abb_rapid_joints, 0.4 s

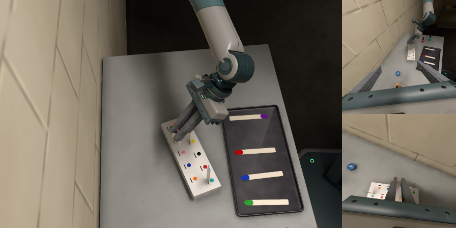R joints 76 71 -98 135 -147 79 95, 546 -400 159, 56 -21 -80, -35 -94 0, 15. L joints 69 21 -43 81 -82 85 -45, 688 -9 375, -5 -79 -62, -99 10 -5, 128. Torso joints 830. Camera 912 35 1144, -34 -42 -84, -74 67 -4
T_ROB_R: MoveAbsJ [75.6,70.6,-98.1,134.7,-146.8,78.6,94.7], vmax, fine, tool0;
T_ROB_R: g_MoveTo 15.0;
T_ROB_L: MoveAbsJ [69.1,21.0,-43.1,80.7,-82.3,84.8,-45.1], vmax, fine, tool0;
T_ROB_L: g_MoveTo 128.0;
Set_torso [830.0];

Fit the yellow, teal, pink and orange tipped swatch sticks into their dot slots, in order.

T_ROB_R: MoveAbsJ [73.7,70.5,-99.2,135.8,-152.9,79.2,97.5], vmax, fine, tool0;
T_ROB_R: g_MoveTo 0.0;
T_ROB_L: MoveAbsJ [69.1,21.0,-43.1,80.6,-82.3,84.8,-45.2], vmax, fine, tool0;
